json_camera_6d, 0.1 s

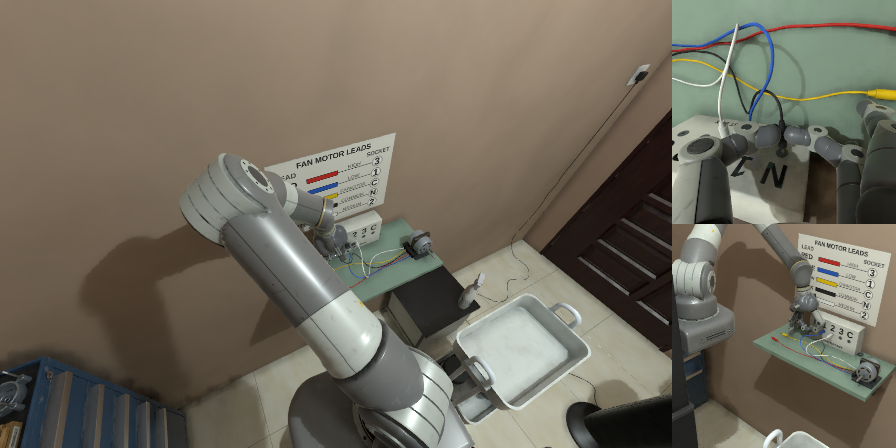R 7 114 984, 20 53 82, -89 44 -7, 3, tips 0 -16 157, 30 95 176, 0 10 160, -30 95 176. Base. Camera 857, 0 -68 -73
{"arm": {"position": [0.007, 0.114, 0.984], "rotation": [0.400, 0.720, -0.567, -0.893, 0.445, -0.066], "gripper": 0.003, "thumb": [0.000, -0.016, 0.157], "index": [0.030, 0.095, 0.176], "middle": [0.000, 0.010, 0.160], "ring": [-0.030, 0.095, 0.176]}, "base": [0.000, 0.000, 0.000]}

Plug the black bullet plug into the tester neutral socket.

{"arm": {"position": [0.004, 0.110, 0.988], "rotation": [0.400, 0.721, -0.566, -0.893, 0.445, -0.065], "gripper": 0.000, "thumb": [0.000, -0.001, 0.148], "index": [0.030, 0.095, 0.176], "middle": [0.000, -0.014, 0.143], "ring": [-0.030, 0.095, 0.176]}, "base": [0.000, 0.000, 0.000]}
